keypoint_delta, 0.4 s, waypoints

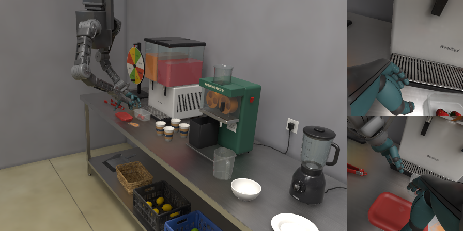R -370 861 2490, -14 97 20, 84 1 55, 96, tips 15 -22 118, 21 113 121, 4 116 120, -12 115 117. L -269 875 2635, 37 73 -58, -59 -30 -75, 40, tips 15 -19 124, 24 -75 126, 6 -74 125, -10 -41 66. Base. Camera 941, 2 34 94, 100 -5 0

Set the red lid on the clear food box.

R499519507502502496502502496t500503501i500495502m500493503r500498502 L500500501t500501500i500500500r500500500
